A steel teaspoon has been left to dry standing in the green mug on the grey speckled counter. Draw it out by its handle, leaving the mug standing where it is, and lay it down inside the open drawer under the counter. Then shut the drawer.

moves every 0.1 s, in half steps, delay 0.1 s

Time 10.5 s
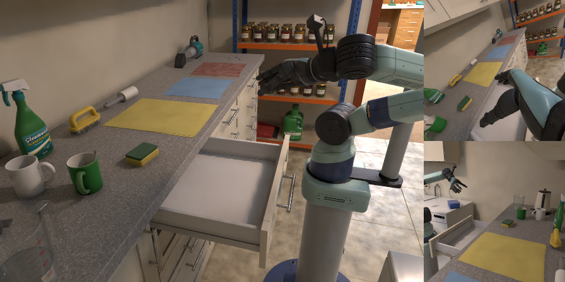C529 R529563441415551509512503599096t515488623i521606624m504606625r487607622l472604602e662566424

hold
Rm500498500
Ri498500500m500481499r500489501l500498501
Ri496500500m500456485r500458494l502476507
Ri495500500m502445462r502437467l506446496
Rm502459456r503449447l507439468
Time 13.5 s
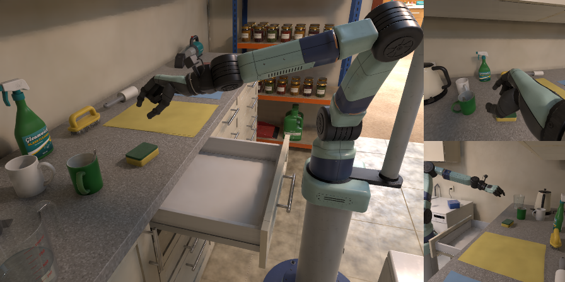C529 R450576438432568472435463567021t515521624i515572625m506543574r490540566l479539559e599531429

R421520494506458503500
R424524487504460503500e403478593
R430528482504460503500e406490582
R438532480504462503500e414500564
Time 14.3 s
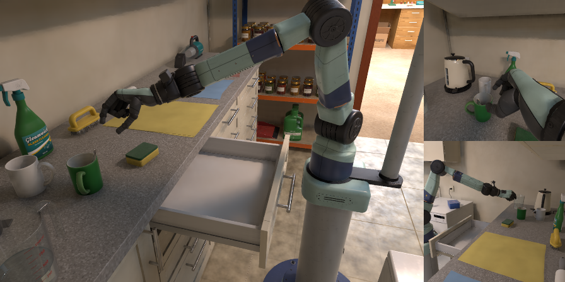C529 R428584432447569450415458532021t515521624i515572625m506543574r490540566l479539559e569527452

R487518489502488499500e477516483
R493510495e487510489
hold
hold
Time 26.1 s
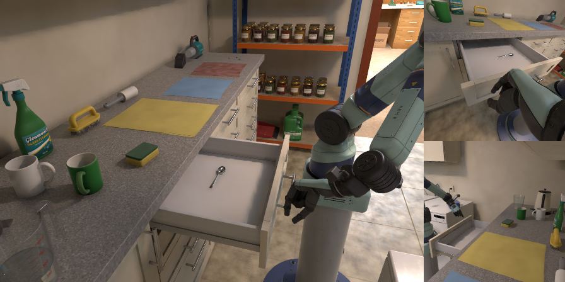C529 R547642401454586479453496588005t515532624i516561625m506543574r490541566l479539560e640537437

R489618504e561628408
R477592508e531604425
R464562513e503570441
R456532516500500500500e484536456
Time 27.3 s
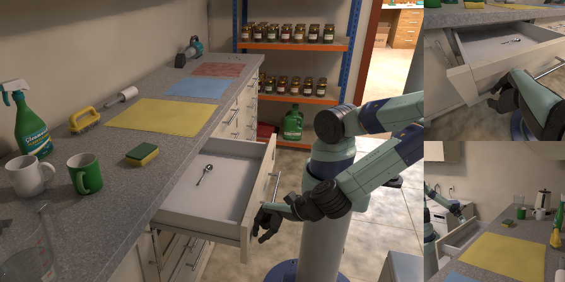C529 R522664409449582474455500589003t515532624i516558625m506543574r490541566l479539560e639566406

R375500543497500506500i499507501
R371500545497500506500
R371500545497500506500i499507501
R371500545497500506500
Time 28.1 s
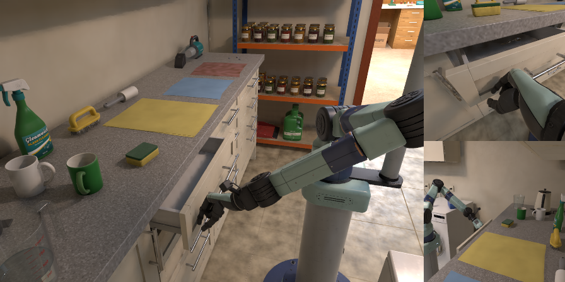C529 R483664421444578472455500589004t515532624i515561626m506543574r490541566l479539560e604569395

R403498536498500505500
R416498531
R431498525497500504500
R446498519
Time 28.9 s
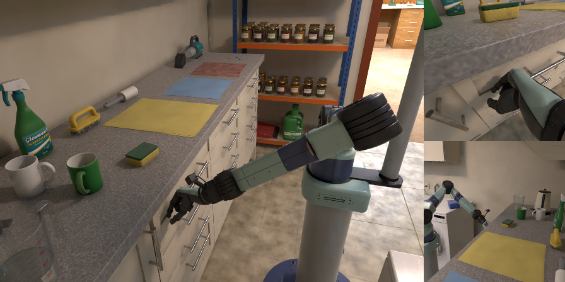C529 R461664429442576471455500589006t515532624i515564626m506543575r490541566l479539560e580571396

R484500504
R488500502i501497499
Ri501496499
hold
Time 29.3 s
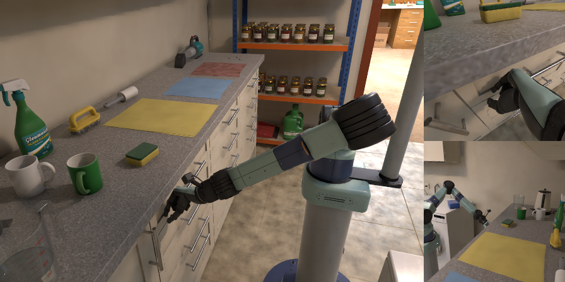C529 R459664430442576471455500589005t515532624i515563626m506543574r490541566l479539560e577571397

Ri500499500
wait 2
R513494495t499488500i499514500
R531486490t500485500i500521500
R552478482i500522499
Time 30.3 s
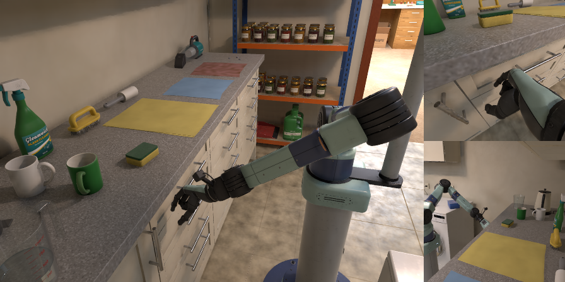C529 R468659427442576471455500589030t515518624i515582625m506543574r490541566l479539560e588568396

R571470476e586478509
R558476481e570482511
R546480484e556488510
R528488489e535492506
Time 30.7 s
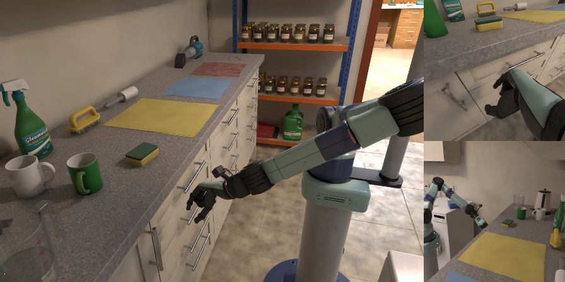C529 R482653422442576471455500589028t515517624i515577625m506543574r490541566l479539560e605563398

Re518496504
hold
hold
hold
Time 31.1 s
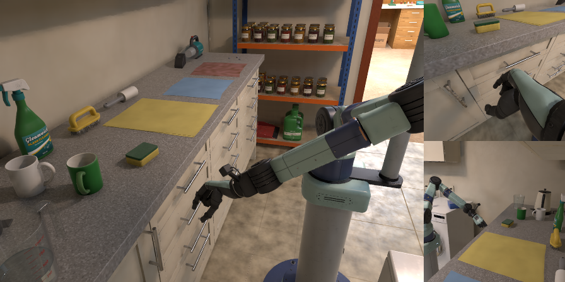C529 R484652421442576471455500589028t515517624i515577625m506543574r490541566l479539560e607563399

R500500500
hold
hold
hold
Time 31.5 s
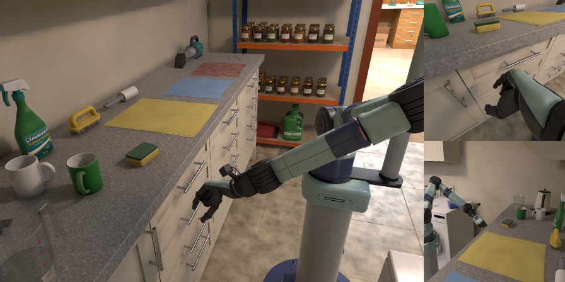C529 R484652421442576471455500589028t515517624i515577625m506543574r490541566l479539560e607563399

hold
hold
hold
hold
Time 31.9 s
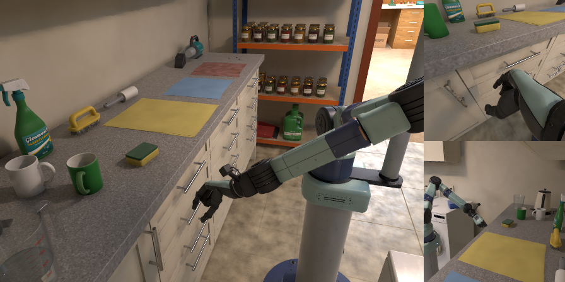C529 R484652421442576471455500589028t515517624i515577625m506543574r490541566l479539560e607563399

done
